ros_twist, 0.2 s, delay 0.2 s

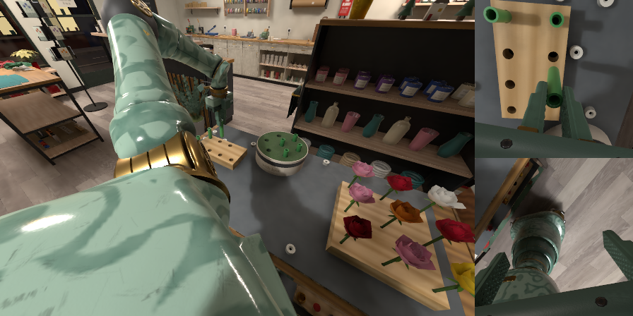R 353 -210 302, 0 0 -100, 0 -100 0, 110. L 249 686 156, -1 2 -100, 88 48 0, 17. Base. Head 70 43. Camera 102 78 511, 25 69 -68, 94 -34 0

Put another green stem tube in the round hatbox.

right_twist: {linear: {x: 0.000, y: 0.000, z: 0.000}, angular: {x: 0.00, y: 0.00, z: 0.00}}
right_gripper: {position: 0.110}
left_twist: {linear: {x: 0.148, y: -0.172, z: 0.041}, angular: {x: 0.00, y: 0.00, z: 0.00}}
left_gripper: {position: 0.012}
cmd_vel: {linear: {x: 0.000, y: 0.000}, angular: {z: 0.00}}
head: {pan: 0.00, tilt: 0.00}
